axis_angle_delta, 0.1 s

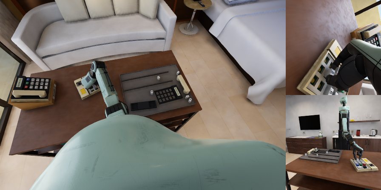R 732 154 846, 43 -5 -90, -20 97 -15, 7, tips 20 37 148, 21 73 149, 8 54 76, -14 52 68. Base. Head -20 60. Camera 92 -23 1646, 46 -17 -87, -35 -94 0

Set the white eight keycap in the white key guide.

position: 0.4 -0.2 -0.2; rotation: 0.56 0.83 0.00 6.6; gripper: 0.0; thumb: 0.1 1.2 -0.3; index: 0.2 -1.1 -0.3; middle: 0.0 -0.1 0.1; ring: 0.0 -0.1 0.1
